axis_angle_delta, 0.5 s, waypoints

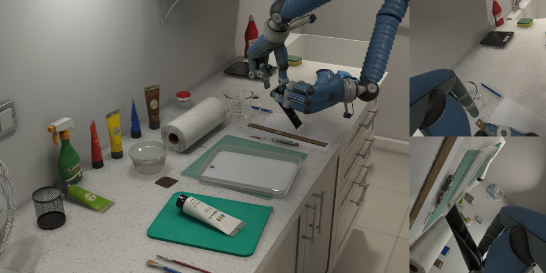R 758 -75 170, 100 1 8, -1 100 0, 16, tips 28 46 197, 28 103 199, 11 72 101, -19 68 90. L 789 -92 190, -18 1 -98, -85 51 16, 41, tips 27 -27 198, 27 -119 200, 11 -70 120, -19 -65 107. Camera 106 1664 938, 43 -78 -45, -88 -47 -2

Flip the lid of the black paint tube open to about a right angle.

right position: -0.1 0.1 0.2; rotation: 0.54 -0.58 0.61 0.1; gripper: 0.0; thumb: 0.2 3.2 -1.0; index: 0.5 -3.2 -1.1; middle: 0.0 -0.1 0.0; ring: 0.0 -0.1 0.0
left position: 1.5 0.1 1.1; rotation: -0.27 -0.96 -0.03 0.5; gripper: 2.7; thumb: -0.2 -0.7 -0.1; index: 0.0 0.0 0.0; middle: -0.1 0.0 0.0; ring: 0.0 0.0 -0.1
